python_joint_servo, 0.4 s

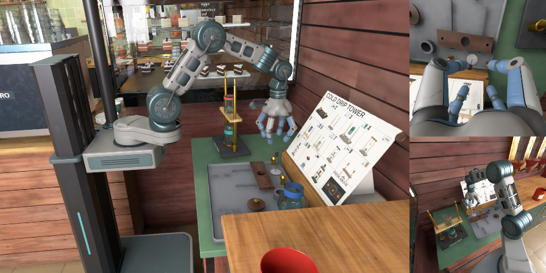R joints 33 -44 31 92 0 57 -42, 616 -12 160, -1 0 -100, 61 79 0, 68, tips 0 -43 158, 43 0 157, 0 43 157, -43 0 157. Torso joints 591. Camera 300 -1021 625, 3 91 -41, 100 -6 -4
arm.servo_j([0.577, -0.761, 0.541, 1.611, -0.004, 0.995, -0.726])
arm.gripper.move(0.068)
arm.move_thumb(0.000, -0.043, 0.158)
arm.move_index(0.043, 0.000, 0.157)
arm.move_middle(0.000, 0.043, 0.157)
arm.move_ring(-0.043, 0.000, 0.157)
torso.move(0.591)

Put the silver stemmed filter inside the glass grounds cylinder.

arm.servo_j([0.602, -0.741, 0.621, 1.625, 0.001, 0.896, -0.774])
arm.gripper.move(0.067)
arm.move_middle(0.000, 0.044, 0.157)
